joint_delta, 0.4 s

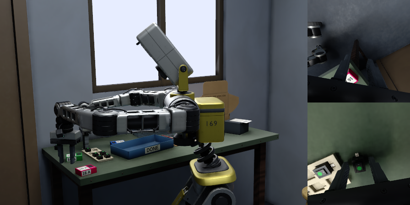R joints 84 55 -91 68 -91 83 -6, 518 -410 22, 0 0 -100, 32 -95 0, 44. L joints 92 21 -89 76 -88 92 -51, 518 88 102, 0 0 -100, 96 -26 0, 36. Torso joints 332. Base. Camera 213 1512 557, -3 -99 -16, -100 4 -3

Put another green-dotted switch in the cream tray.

R501500500500500501500473
